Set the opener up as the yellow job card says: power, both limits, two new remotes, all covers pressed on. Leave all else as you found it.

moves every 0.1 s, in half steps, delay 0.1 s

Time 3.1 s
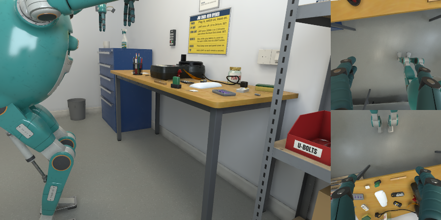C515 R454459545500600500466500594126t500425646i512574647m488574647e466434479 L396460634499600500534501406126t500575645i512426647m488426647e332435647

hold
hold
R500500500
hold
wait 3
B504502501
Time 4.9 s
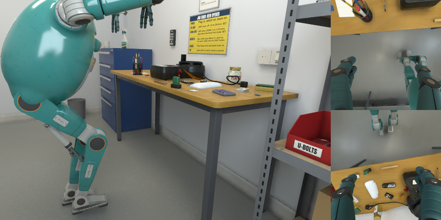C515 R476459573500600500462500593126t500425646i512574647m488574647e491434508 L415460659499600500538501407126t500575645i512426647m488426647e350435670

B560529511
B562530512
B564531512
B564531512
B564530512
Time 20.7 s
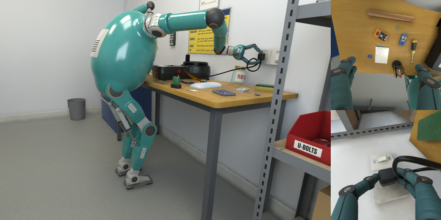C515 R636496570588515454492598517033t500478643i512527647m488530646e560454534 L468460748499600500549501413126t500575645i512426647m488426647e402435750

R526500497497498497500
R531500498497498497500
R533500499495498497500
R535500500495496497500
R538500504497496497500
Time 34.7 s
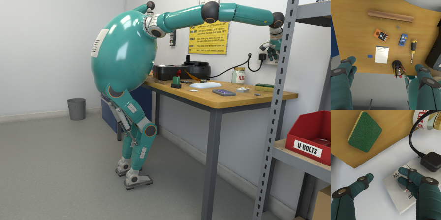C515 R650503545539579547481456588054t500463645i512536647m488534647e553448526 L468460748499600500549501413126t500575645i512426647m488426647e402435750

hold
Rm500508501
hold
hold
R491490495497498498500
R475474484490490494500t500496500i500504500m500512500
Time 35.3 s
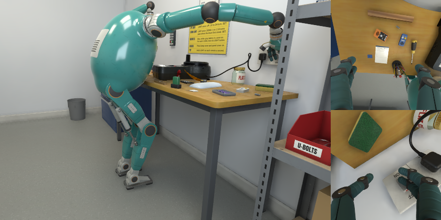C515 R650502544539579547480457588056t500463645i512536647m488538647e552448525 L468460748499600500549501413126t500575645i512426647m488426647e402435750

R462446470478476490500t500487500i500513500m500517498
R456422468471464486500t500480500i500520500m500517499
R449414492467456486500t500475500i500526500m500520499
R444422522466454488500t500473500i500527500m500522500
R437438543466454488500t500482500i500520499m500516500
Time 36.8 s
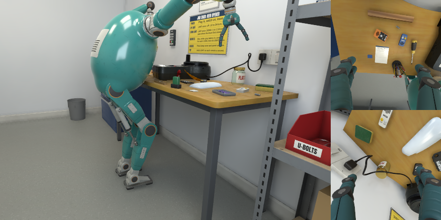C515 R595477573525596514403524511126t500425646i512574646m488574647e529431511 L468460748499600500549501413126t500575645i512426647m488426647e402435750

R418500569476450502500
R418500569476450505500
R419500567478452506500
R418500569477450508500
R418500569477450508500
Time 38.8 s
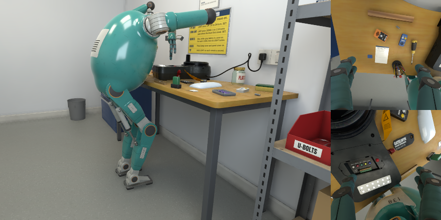C515 R512500639503595469507469405126t500425646i512574646m488574647e566440605 L468460748499600500549501413126t500575645i512426647m488426647e402435750

R495508504502500501500
hold
hold
R509508484
R519520470e515508465
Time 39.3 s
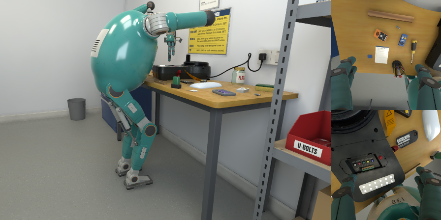C515 R511503639502595470507469405126t500425646i512574646m488574647e566443606 L468460748499600500549501413126t500575645i512426647m488426647e402435750

R523524463e517510457
R521522463e514508459
R521522463e515514458
R520524465e515518458
R513520480e506510478
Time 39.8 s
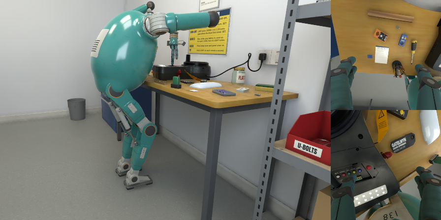C515 R517509629502595470507470405126t500425646i512574646m488574647e570447595 L468460748499600500549501413126t500575645i512426647m488426647e403436751

R506514494e501506494
R500518500
R499522502
R500514500
R501504498
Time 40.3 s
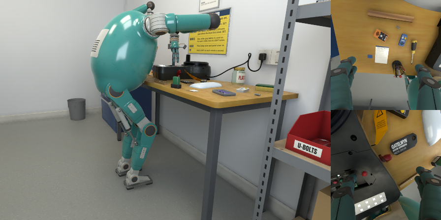C515 R518513628502595470507470405126t500425646i512574646m488574647e570449594 L468460748499600500549501413126t500575645i512426647m488426647e402435750

R501490498
R500476504
R494480527
R491492545
R495504534
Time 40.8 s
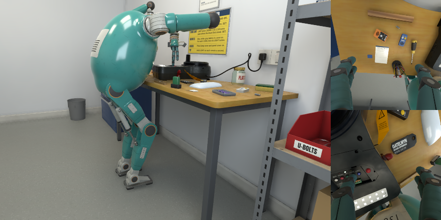C515 R517510633502595470507470405126t500425646i512574646m488574647e569447599 L468460748499600500549501413126t500575645i512426647m488426647e402435750

R499512511
R500518500
R501522498
R500514500
hold
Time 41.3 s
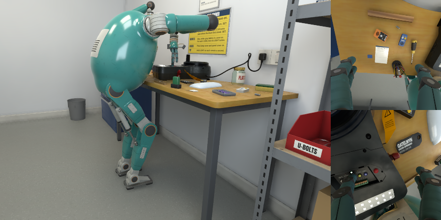C515 R517513635502595470507470405126t500425646i512574646m488574647e569450600 L468460748499600500549501413126t500575645i512426647m488426647e402435750

hold
hold
Rt500500499
hold
hold
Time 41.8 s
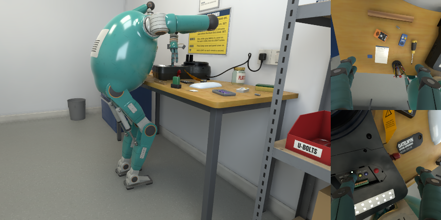C515 R517513635502596471507471405126t500425645i512574646m488574647e569450600 L468460748499600500549501413126t500575645i512426647m488426647e402435750

hold
Rt500499500
hold
hold
hold
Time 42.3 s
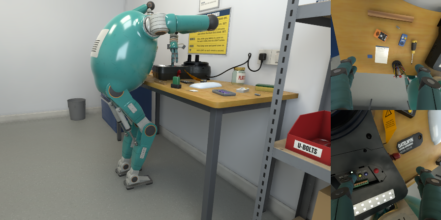C515 R517513635502596471507471405126t500425645i512574646m488574647e569450600 L468460748499600500549501413126t500575645i512426647m488426647e402435750

hold
hold
Rt500499500
hold
hold
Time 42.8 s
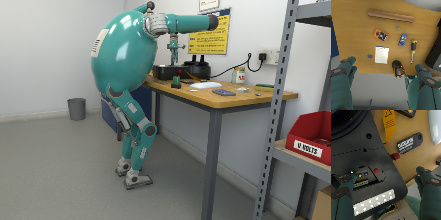C515 R517513635502596471507471405126t500425645i512574646m488574647e569450600 L468460748499600500549501413126t500575645i512426647m488426647e402435750

hold
hold
Rt500499500
hold
hold
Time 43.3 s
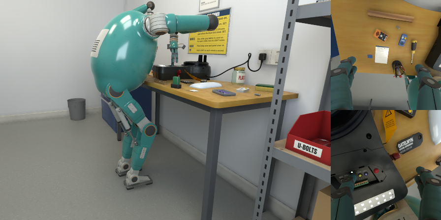C515 R517513635502596471507471405126t500425646i512574646m488574647e569450600 L468460748499600500549501413126t500575645i512426647m488426647e402435750

hold
hold
hold
hold
hold
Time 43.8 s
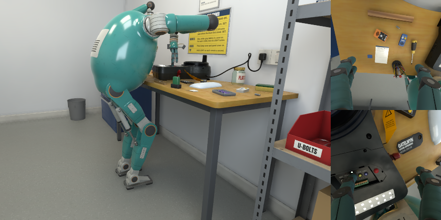C515 R517513635502596471507471405126t500425646i512574646m488574647e569450600 L468460748499600500549501413126t500575645i512426647m488426647e402435750

hold
hold
hold
R500490500
R500476500e495478504
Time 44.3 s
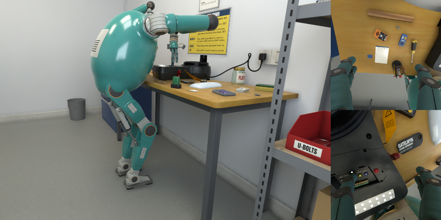C515 R517512635502596471507471405126t500425646i512574646m488574647e569449600 L468460748499600500549501413126t500575645i512426647m488426647e402435750

R500480500
hold
Rt500501500
hold
R498500503
R494500522
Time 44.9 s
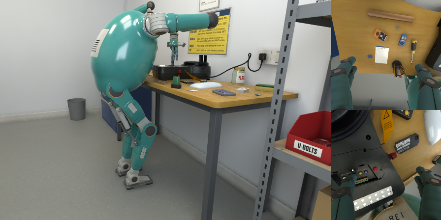C515 R517510635502595470507470405126t500425646i512574646m488574647e569447600 L468460748499600500549501413126t500575645i512426647m488426647e402435750

R491500541
R493506533
R498512512
R500518500
R499522497
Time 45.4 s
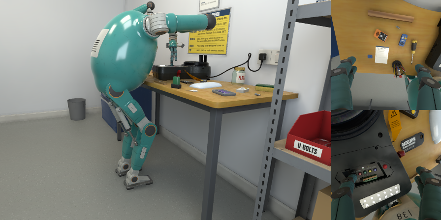C515 R515511641502595469507469405126t500425646i512574646m488574647e567448606 L468460748499600500549501413126t500575645i512426647m488426647e402435750

R498516499
R500504500
R501490498
R500476496t500499500
R505480475
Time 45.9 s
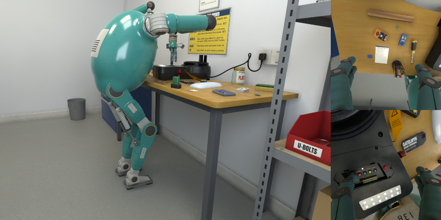C515 R515511640502595470507470405126t500425645i512574646m488574647e567448605 L468460748499600500549501413126t500575645i512426647m488426647e402435750

R509492452
R512500442e515492449
R512500445e513492448
R507504467e509500468
R501512489e502506492
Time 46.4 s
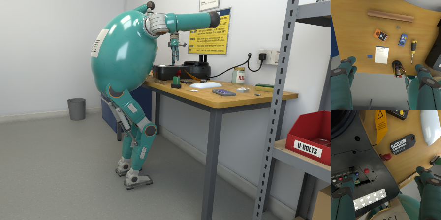C515 R518510628502595470507470405126t500424646i512574646m488574647e570447594 L468460748499600500549501413126t500575645i512426647m488426647e402435750

R500520500
R500522500
R498514499
Rt500501500
R500490500
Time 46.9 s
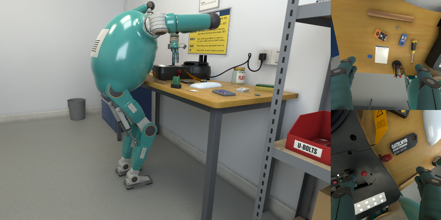C515 R518513628502596471507471405126t500424645i512574646m488574647e570449594 L468460748499600500549501413126t500575645i512426647m488426647e402435750

R500476500
R500486500
R500504500
R500518500
R500522500
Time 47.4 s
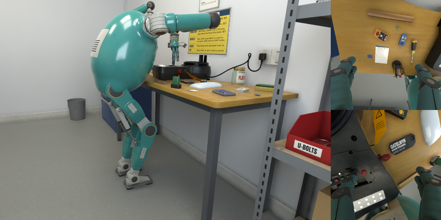C515 R518512628502595470507470405126t500425645i512574646m488574647e570449594 L468460748499600500549501413126t500575645i512426647m488426647e402435750

R500514500
R501504498
R501490498t500499500
R501476503
R496480519
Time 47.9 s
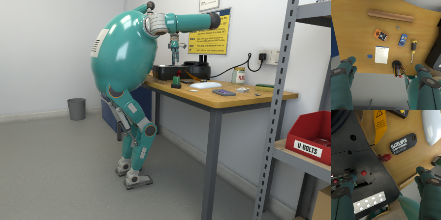C515 R518511628502595470507470405126t500425645i512574646m488574647e570448594 L468460748499600500549501413126t500575645i512426647m488426647e402435750

R492492535
R492498543
R493500542e486494541
R497506526
R500512509
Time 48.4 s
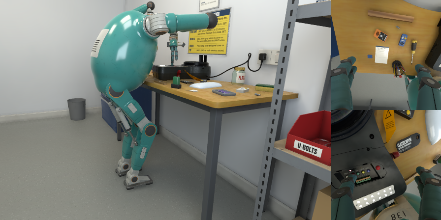C515 R516510637502595469507469405126t500425645i512574646m488574647e568447603 L468460748499600500549501413126t500575645i512426647m488426647e402435750

R500518500
R498520499
R498514499
hold
hold
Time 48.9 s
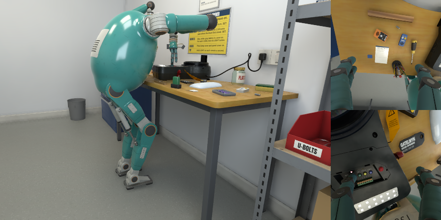C515 R516513638502596471507471405126t500425645i512574646m488574647e568449603 L468460748499600500549501413126t500575645i512426647m488426647e402435750

R501506498
hold
hold
hold
hold
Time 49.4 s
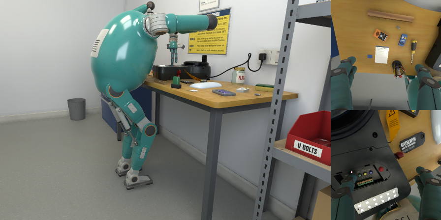C515 R516513638502596471507471404126t500425646i512574646m488574647e568449603 L468460748499600500549501413126t500575645i512426647m488426647e402435750

hold
hold
hold
hold
hold
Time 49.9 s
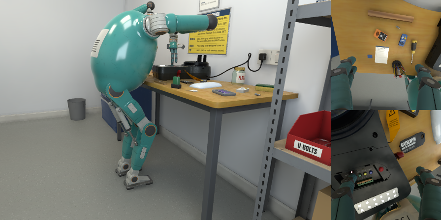C515 R516513638502596471507471404126t500425646i512574646m488574647e568449603 L468460748499600500549501413126t500575645i512426647m488426647e402435750

hold
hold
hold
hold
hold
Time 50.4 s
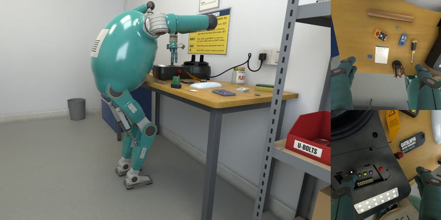C515 R516513638502596471507471404126t500425646i512574646m488574647e568449602 L468460748499600500549501413126t500575645i512426647m488426647e402435750

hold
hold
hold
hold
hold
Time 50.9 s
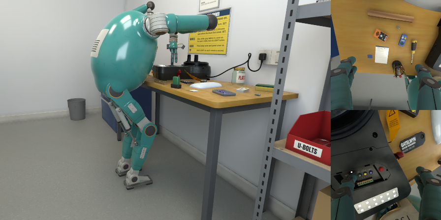C515 R516513638502596471507471404126t500425646i512574646m488574647e568449602 L468460748499600500549501413126t500575645i512426647m488426647e402435750

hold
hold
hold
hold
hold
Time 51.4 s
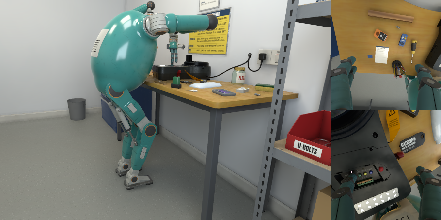C515 R516513638502596471507471404126t500425646i512574646m488574647e568449602 L468460748499600500549501413126t500575645i512426647m488426647e402435750

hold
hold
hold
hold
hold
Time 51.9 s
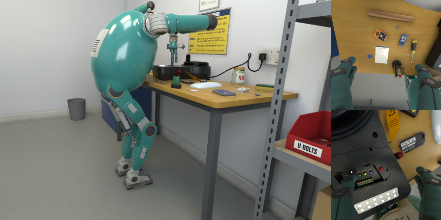C515 R516513638502596471507471404126t500425646i512574646m488574647e568449602 L468460748499600500549501413126t500575645i512426647m488426647e402435750

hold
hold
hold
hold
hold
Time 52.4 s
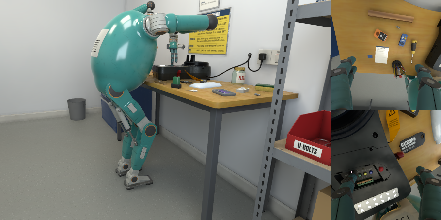C515 R516513638502596471507471404126t500425646i512574646m488574647e568449602 L468460748499600500549501413126t500575645i512426647m488426647e402435750

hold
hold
Rt500501500
hold
hold
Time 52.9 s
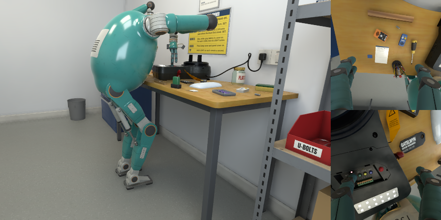C515 R516513638502596471507471404126t500425645i512574646m488574647e568449603 L468460748499600500549501413126t500575645i512426647m488426647e402435750

hold
hold
hold
Rt500499500
hold
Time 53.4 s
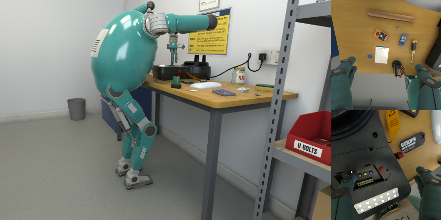C515 R516513638502596471507471405126t500425645i512574646m488574647e568449603 L468460748499600500549501413126t500575645i512426647m488426647e402435750

hold
hold
hold
hold
hold
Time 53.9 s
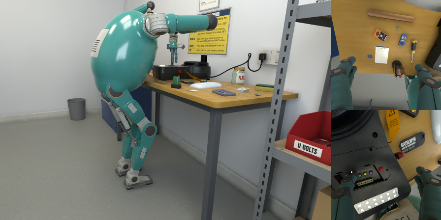C515 R516513638502596471507471405126t500425645i512574646m488574647e568449603 L468460748499600500549501413126t500575645i512426647m488426647e402435750

hold
hold
hold
hold
hold
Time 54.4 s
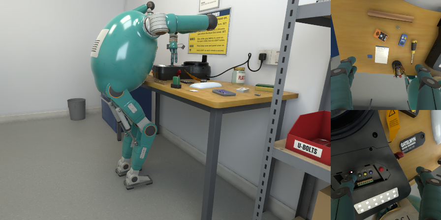C515 R516513638502596471507471404126t500425645i512574646m488574647e568449603 L468460748499600500549501413126t500575645i512426647m488426647e402435750

hold
Rt500500501
hold
hold
hold
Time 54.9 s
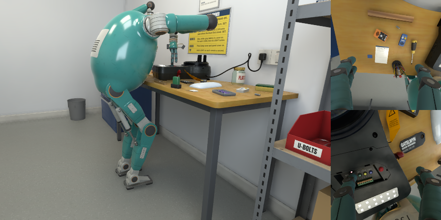C515 R516513638502596471507471404126t500425646i512574646m488574647e568449602 L468460748499600500549501413126t500575645i512426647m488426647e402435750

Rt500500499
hold
hold
hold
hold
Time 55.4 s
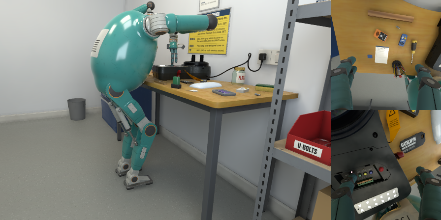C515 R516513638502596471507471404126t500425645i512574646m488574647e568449603 L468460748499600500549501413126t500575645i512426647m488426647e402435750

hold
hold
hold
hold
hold
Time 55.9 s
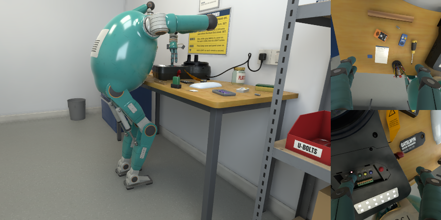C515 R516513638502596471507471405126t500425645i512574646m488574647e568449603 L468460748499600500549501413126t500575645i512426647m488426647e402435750

hold
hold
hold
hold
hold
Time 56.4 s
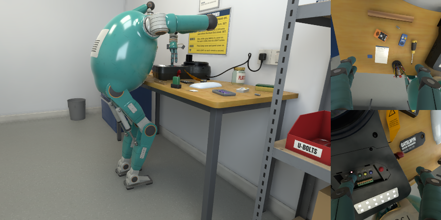C515 R516513638502596471507471405126t500425645i512574646m488574647e568449603 L468460748499600500549501413126t500575645i512426647m488426647e402435750

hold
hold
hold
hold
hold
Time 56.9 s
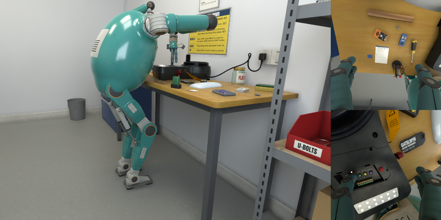C515 R516513638502596471507471405126t500425645i512574646m488574647e568449603 L468460748499600500549501413126t500575645i512426647m488426647e402435750

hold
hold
R501502498
R501488498
R500476500t500500501
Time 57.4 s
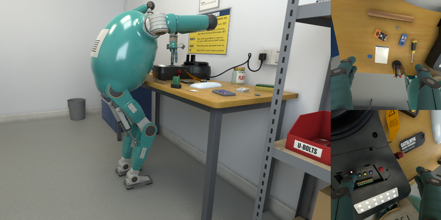C515 R516512637502596471507471405126t500425645i512574646m488574647e568449603 L468460748499600500549501413126t500575645i512426647m488426647e402435750

R500480500
hold
hold
Rt500500499
R499500502
R498500512
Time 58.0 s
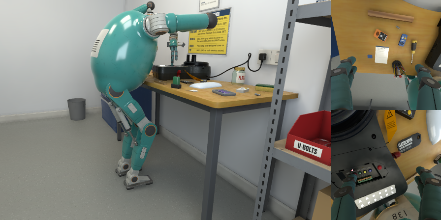C515 R516510637502595470507470405126t500425646i512574646m488574647e568447603 L468460748499600500549501413126t500575645i512426647m488426647e402435750

R495502520
R496506516
R499512506
R500520500
R500522500
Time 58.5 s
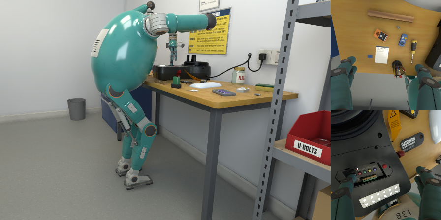C515 R515511641502595469507469405126t500425645i512574646m488574647e567448606 L468460748499600500549501413126t500575645i512426647m488426647e402435750

R500514500
R500504500t500500501
R500490500
R500476500
R500480500
